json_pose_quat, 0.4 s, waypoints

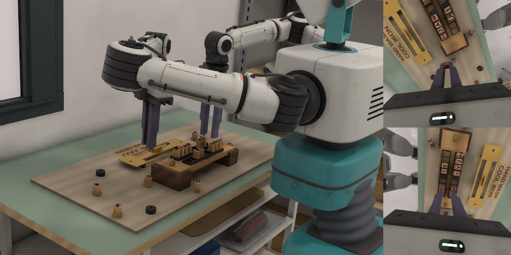R 419 -16 119, 1 0 -100, 100 8 1, 27. L 455 193 126, 1 1 -100, -97 24 -1, 15. Base. Camera -451 1110 615, 61 -73 -32, -75 -66 8
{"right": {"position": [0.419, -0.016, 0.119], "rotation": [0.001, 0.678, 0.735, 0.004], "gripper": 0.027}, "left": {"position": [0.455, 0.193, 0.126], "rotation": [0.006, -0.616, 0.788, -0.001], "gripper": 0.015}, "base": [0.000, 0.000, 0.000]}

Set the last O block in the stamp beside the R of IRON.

{"right": {"position": [0.405, -0.066, 0.118], "rotation": [0.000, 0.680, 0.733, 0.001]}, "left": {"position": [0.397, 0.099, 0.121], "rotation": [0.001, -0.724, 0.690, -0.001], "gripper": 0.008}}
